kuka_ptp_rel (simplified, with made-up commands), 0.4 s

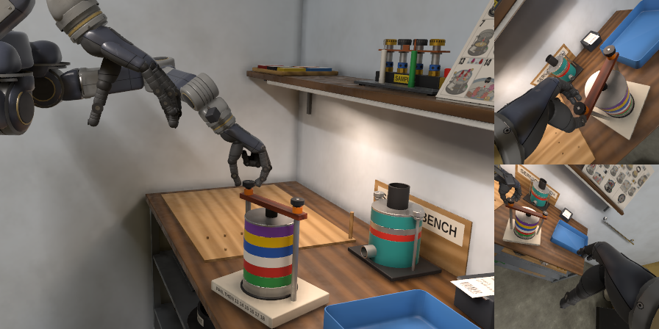R joints 103 97 -45 101 104 -95 7, 339 -431 474, 0 0 -100, 100 0 0, 96, tips 15 -12 123, 21 106 124, 4 106 125, -13 107 122, -28 104 102. L joints 0 96 -96 70 63 -72 71, 581 -82 272, 0 1 -100, -100 8 0, 32, tips 15 -23 125, 24 -71 125, 6 -70 125, -10 -40 66, -22 -40 59. Torso joints 666. Base. Camera 379 -1206 589, 17 96 -24, 99 -17 2

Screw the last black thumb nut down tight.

R: PTP_REL {A1 -0.05, A2 0.21, A3 0.15, A4 -0.02, A5 0.13, A6 -0.08, A7 0.17}
L: PTP_REL {A1 -17.14, A2 -1.35, A3 -1.37, A4 -22.65, A5 0.16, A6 -22.85, A7 29.19}
L: GRIP(32.5)
L: SET_little({little_x 0.0, little_y 0.2, little_z 1.1})
SET_torso({t1 -0.9})
